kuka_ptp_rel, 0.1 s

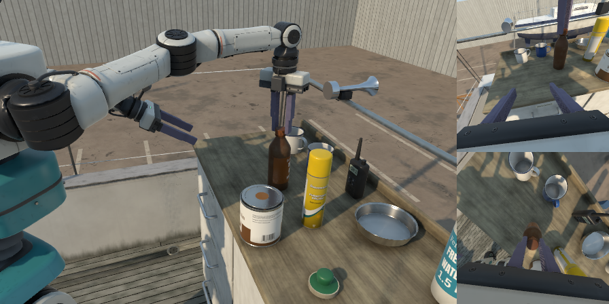R joints 99 3 101 33 75 91 151, 610 -445 203, 0 -2 -100, -12 -99 2, 31. L joints 77 14 -98 92 -151 36 -121, 564 -153 139, 56 -64 -53, -75 -66 0, 90. Torso joints 379. Camera -263 -740 609, 78 42 -47, 47 -88 0

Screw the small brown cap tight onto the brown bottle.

R: GRIP(24.6)
